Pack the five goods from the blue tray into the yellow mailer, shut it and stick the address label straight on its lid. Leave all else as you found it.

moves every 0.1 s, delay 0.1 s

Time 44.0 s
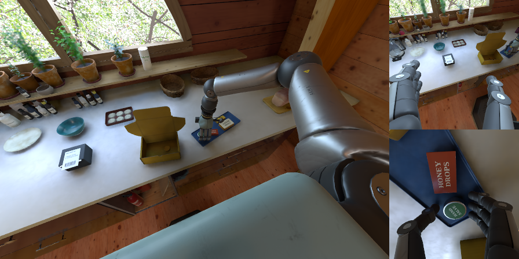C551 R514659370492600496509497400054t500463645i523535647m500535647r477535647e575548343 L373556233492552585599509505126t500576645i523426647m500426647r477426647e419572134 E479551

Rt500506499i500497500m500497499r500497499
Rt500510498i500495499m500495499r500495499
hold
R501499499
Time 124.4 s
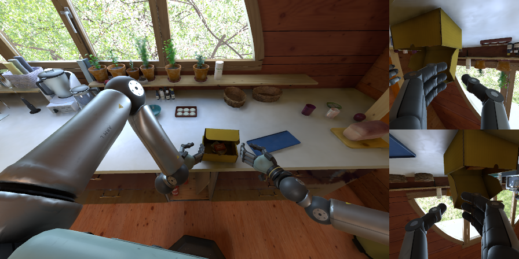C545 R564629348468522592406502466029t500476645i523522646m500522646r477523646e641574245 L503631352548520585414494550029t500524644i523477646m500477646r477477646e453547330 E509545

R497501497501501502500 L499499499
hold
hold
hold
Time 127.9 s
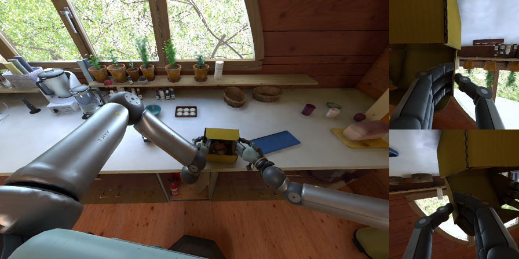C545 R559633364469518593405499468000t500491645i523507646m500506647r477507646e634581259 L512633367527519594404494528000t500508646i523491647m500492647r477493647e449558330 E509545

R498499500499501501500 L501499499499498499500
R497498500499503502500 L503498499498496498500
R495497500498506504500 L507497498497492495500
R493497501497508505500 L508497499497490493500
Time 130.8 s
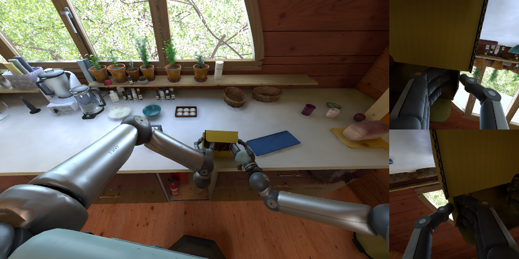C545 R557638368480502598402493480000t500491645i523507646m500506647r477507646e624596265 L516639371512505599401506512019t500520644i523484647m500483647r477485646e452577327 E509545

L498498491
L497497482500500501500e488515496
L496496474499500501500t500498500e483522494
L495495470499500503500t500501500i500498500m500498500r500497500e481521493
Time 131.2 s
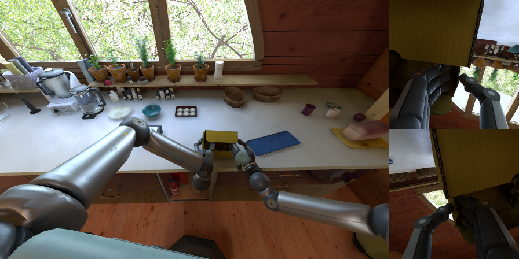C545 R557638368480502598402493480000t500491645i523507646m500506647r477507646e624596265 L515638367512506599401506512018t500519645i523484647m500484647r477485646e449581326 E509545

L495495476499502508500t500505500i500495500m500495500r500494500e485514495
L496496484499504514500t500509500i500491500m500491500r500491500e488507497
L496497490499504517500i500492500m500492500r500492500
L495498492499504518500r500494500
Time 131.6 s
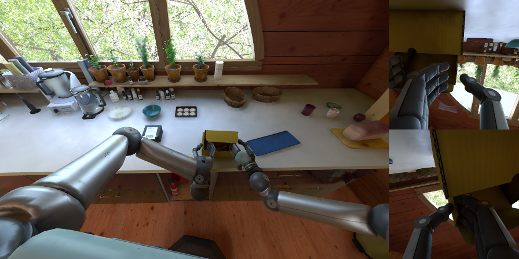C545 R557638368480502598402493480000t500491645i523507646m500506647r477507646e624596265 L514637357514510599401494514025t500522645i523480647m500480647r477480646e441588324 E509545

L496497492499505518500e492495502
L496497492499505518500e492493503
L496497492499505518500
L495497492499505518500
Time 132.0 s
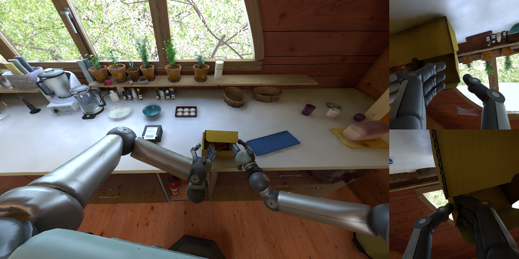C545 R557638368480502598402493480000t500491645i523507646m500506647r477507646e624596265 L512636354517516597408467521035t500527645i523474647m500474647r477474647e437587324 E509545

L495497492499504518500
L496497492499504518500
L496497492499505518500
Rt500512495m500490495r500494498 L497497493499505518500e491500498
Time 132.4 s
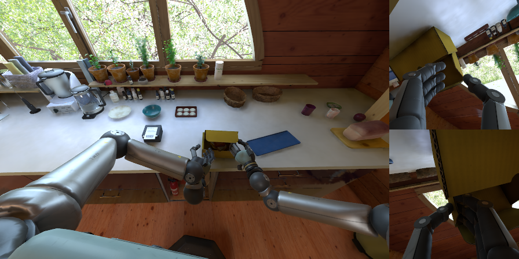C545 R557638368480502598402493480000t500491645i523507646m500506647r477507646e624596265 L511635351518523596422444528035t500527645i523474647m500474647r477474647e431590322 E509545

L500497494500505518500e494499499
L503496496500506518500e497503498
L507495498501507518500
L510495499502508517500
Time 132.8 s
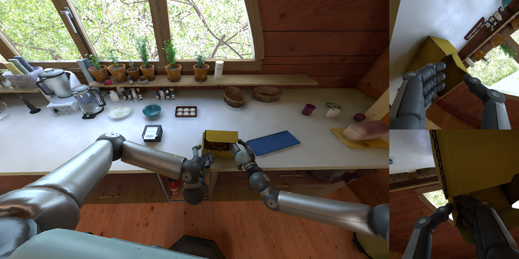C545 R557638368480502598402493480000t500491645i523507646m500506647r477507646e624596265 L511634349518529594443425534035t500527645i523474647m500474647r477474647e428592321 E509545

L513495501503508517500
L516494504504508517500e514489508
L519494505504509516500
L521494506504510516500
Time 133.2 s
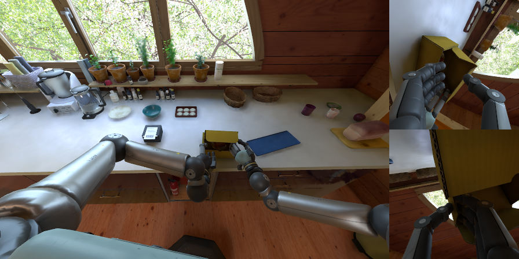C545 R557638368480502598402493480000t500491645i523507646m500506647r477507646e624596265 L517632349521530593469412536035t500527645i523474647m500474647r477474647e432591322 E509545

L521494505504510516500e521479511
L521493506504510515500e522475510
L520493506504509515500e522475509
L519494505503509515500e521475508
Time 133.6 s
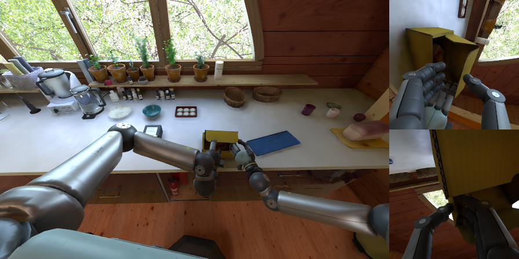C545 R557638368480502598402493480000t500491645i523507646m500506647r477507646e624596265 L527629352528530591496406533035t500527645i523474647m500474647r477474647e441583326 E509545

L514494504503507511500e518476507
L509496502502504507500e511483504
Le505490502
L500499500
